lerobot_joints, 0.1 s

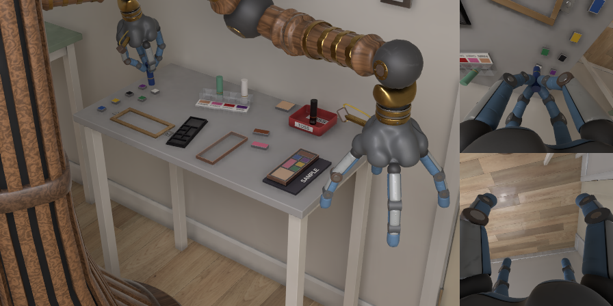R joints -20 45 94 107 -43 -98 -56, 494 -578 238, 3 -1 -100, 88 -48 3, 195, tips 0 -110 179, 109 0 179, 0 109 179, -109 0 179. L joints -31 -37 38 120 14 -75 1, 387 450 112, 23 14 -96, -97 0 -23, 13, tips 0 16 178, 17 0 179, 1 -17 178, -16 0 177. Torso joints 611. Camera -214 -1402 1017, 36 76 -54, 90 -44 -2
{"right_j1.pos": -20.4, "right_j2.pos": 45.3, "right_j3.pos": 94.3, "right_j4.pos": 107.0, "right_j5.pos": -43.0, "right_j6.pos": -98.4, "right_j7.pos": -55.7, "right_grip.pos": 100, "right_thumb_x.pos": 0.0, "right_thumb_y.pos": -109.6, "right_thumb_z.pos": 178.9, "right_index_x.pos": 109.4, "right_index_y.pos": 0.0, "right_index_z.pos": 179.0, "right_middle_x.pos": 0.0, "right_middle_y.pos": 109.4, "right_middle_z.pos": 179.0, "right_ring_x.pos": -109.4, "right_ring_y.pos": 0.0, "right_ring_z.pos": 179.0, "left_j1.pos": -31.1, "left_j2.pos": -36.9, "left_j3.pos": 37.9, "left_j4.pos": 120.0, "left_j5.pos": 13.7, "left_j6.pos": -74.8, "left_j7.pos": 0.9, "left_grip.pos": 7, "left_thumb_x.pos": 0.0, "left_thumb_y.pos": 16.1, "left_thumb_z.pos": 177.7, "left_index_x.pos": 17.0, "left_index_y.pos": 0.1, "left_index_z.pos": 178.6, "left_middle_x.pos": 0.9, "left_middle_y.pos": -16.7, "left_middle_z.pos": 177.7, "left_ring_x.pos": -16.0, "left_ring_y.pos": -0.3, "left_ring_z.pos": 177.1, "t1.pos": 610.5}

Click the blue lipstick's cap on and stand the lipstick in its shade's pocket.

{"right_j1.pos": -20.4, "right_j2.pos": 45.3, "right_j3.pos": 94.2, "right_j4.pos": 106.9, "right_j5.pos": -43.0, "right_j6.pos": -98.3, "right_j7.pos": -55.6, "right_grip.pos": 100, "right_thumb_x.pos": 0.0, "right_thumb_y.pos": -109.6, "right_thumb_z.pos": 178.9, "right_index_x.pos": 109.4, "right_index_y.pos": 0.0, "right_index_z.pos": 179.0, "right_middle_x.pos": 0.0, "right_middle_y.pos": 109.4, "right_middle_z.pos": 179.0, "right_ring_x.pos": -109.4, "right_ring_y.pos": 0.0, "right_ring_z.pos": 179.0, "left_j1.pos": -31.8, "left_j2.pos": -33.2, "left_j3.pos": 35.3, "left_j4.pos": 121.2, "left_j5.pos": 8.2, "left_j6.pos": -75.8, "left_j7.pos": 5.0, "left_grip.pos": 0, "left_thumb_x.pos": 0.0, "left_thumb_y.pos": -12.0, "left_thumb_z.pos": 157.7, "left_index_x.pos": -25.4, "left_index_y.pos": 0.3, "left_index_z.pos": 145.2, "left_middle_x.pos": 0.4, "left_middle_y.pos": 24.2, "left_middle_z.pos": 145.7, "left_ring_x.pos": 22.7, "left_ring_y.pos": -0.3, "left_ring_z.pos": 146.2, "t1.pos": 610.6}
